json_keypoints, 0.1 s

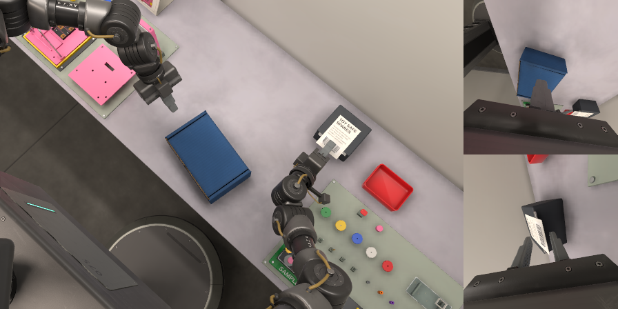R 678 -209 86, 91 -3 -42, -42 1 -91, 36. L 475 190 167, -8 -42 -90, 98 -18 0, 0. Base. Camera 262 -212 1222, 20 17 -97, 64 -77 -1
{"right": {"points": [569.3, -204.9, 136.5, 689.7, -209.1, 110.8, 666.1, -208.3, 60.4]}, "left": {"points": [484.4, 239.9, 275.9, 484.9, 187.7, 167.3, 465.3, 191.4, 167.3]}, "base": [0.0, 0.0, 0.000]}

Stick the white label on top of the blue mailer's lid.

{"right": {"points": [570.3, -204.3, 136.3, 683.1, -208.2, 94.5, 674.6, -207.9, 76.3]}, "left": {"points": [484.4, 240.2, 275.3, 485.0, 188.0, 166.8, 465.1, 191.7, 166.8]}}
